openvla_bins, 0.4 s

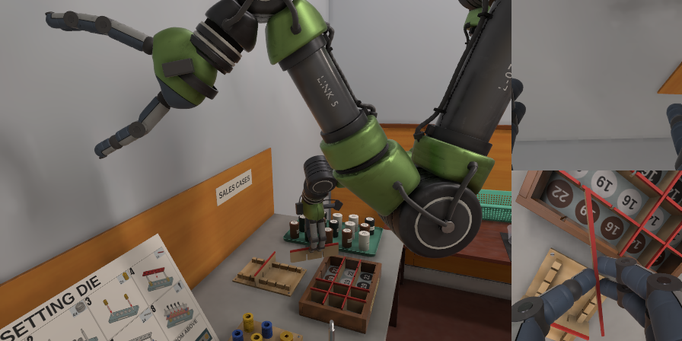R 166 214 956, 9 97 21, 18 20 -96, 0, tips 0 -8 144, 12 7 146, -12 7 146. L -198 -97 397, -98 19 3, 19 94 27, 126, tips 0 75 145, 12 -74 147, -12 -74 147. Base. Camera 604, -6 -96 -28

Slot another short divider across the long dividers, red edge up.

170 134 114 130 210 150 0 128 128 128 128 128 128 128 128 128 128 128 128 128 128 128 255 128 128 128 128 128 128 128 128 128 128 128 128
